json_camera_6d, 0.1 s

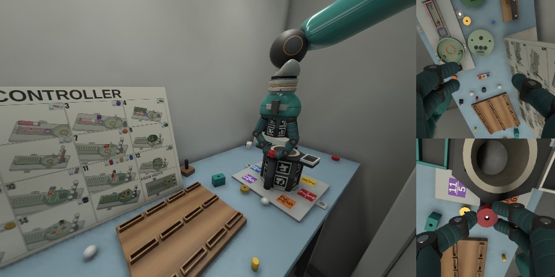R 174 31 374, 1 95 32, 78 19 -60, 16, tips 0 -17 145, 12 15 147, -12 17 146. L -380 -19 43, 0 94 34, -28 -33 90, 62, tips 0 40 145, 12 -39 146, -12 -39 146. Base. Head -46 20. Camera 290, 0 -94 -34
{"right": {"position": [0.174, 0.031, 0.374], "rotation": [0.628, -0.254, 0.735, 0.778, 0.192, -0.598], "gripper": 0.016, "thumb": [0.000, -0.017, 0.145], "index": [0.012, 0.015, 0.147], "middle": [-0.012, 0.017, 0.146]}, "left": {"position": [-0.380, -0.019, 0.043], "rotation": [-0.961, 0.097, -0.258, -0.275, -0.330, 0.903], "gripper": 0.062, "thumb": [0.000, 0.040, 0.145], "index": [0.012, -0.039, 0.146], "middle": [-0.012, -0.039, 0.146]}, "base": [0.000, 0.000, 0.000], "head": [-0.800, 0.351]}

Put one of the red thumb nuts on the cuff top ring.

{"right": {"position": [0.174, 0.032, 0.374], "rotation": [0.725, -0.218, 0.654, 0.689, 0.220, -0.691], "gripper": 0.000, "thumb": [0.000, 0.001, 0.137], "index": [0.012, 0.000, 0.141], "middle": [-0.012, 0.002, 0.140]}, "left": {"position": [-0.380, -0.019, 0.043], "rotation": [-0.961, 0.097, -0.258, -0.275, -0.330, 0.903], "gripper": 0.063, "thumb": [0.000, 0.041, 0.146], "index": [0.012, -0.039, 0.146], "middle": [-0.012, -0.040, 0.146]}, "base": [0.000, 0.000, 0.000], "head": [-0.799, 0.351]}
